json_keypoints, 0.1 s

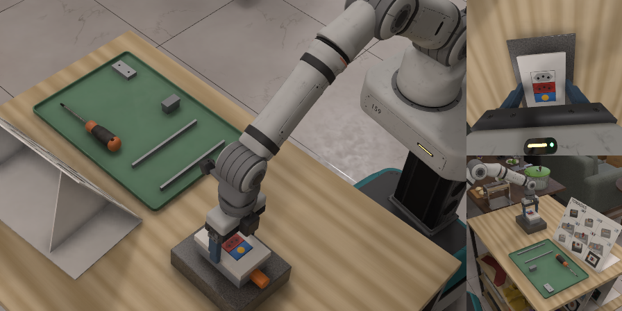R 707 90 101, 0 0 -100, -99 -12 0, 81. Camera 1292 722 1320, -44 -49 -75, -79 61 6
{"arm": {"points": [706.5, 90.7, 220.8, 757.2, 96.3, 101.0, 656.5, 84.3, 100.7]}}

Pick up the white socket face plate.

{"arm": {"points": [706.8, 90.7, 217.8, 752.5, 95.7, 97.9, 661.6, 85.0, 97.8]}}
